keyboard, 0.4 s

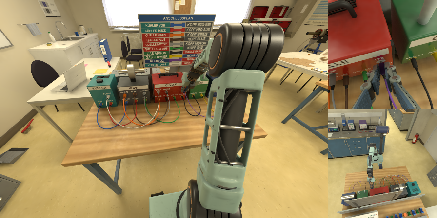R 152 428 704, -8 82 56, 99 -1 15, 13. Base. Head -9 41. Camera 547, 0 66 75, 100 0 0

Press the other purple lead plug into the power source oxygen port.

> a2 w13 x13
